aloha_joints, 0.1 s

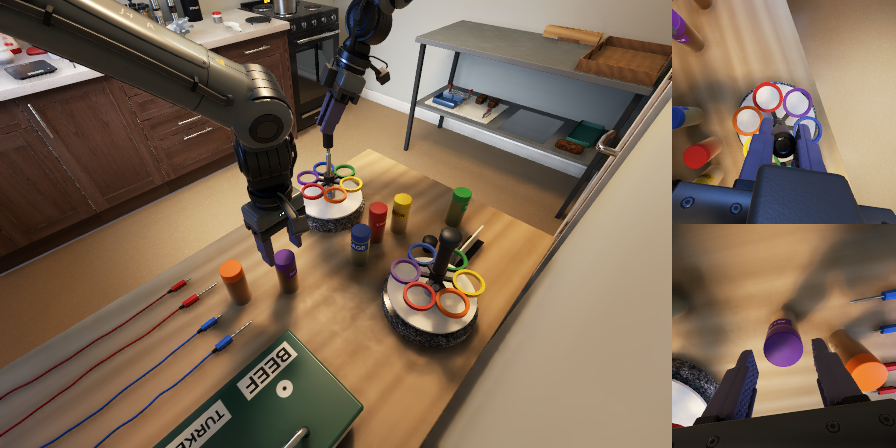R joints 84 34 -126 106 -54 -14 -22, 388 -195 128, 0 0 -100, 0 -100 0, 54. L joints 64 38 -85 126 -72 -9 52, 269 43 250, -21 -36 -91, -87 50 0, 23. Torso joints 727. Base. Camera 738 -400 579, -50 50 -70, 71 70 -1
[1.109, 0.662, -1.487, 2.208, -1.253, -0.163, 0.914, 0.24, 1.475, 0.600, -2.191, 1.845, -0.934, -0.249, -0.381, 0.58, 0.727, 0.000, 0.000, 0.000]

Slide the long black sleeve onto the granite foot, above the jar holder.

[1.089, 0.664, -1.499, 2.191, -1.239, -0.181, 0.887, 0.00, 1.474, 0.600, -2.190, 1.846, -0.934, -0.248, -0.381, 0.58, 0.727, 0.000, 0.000, 0.000]
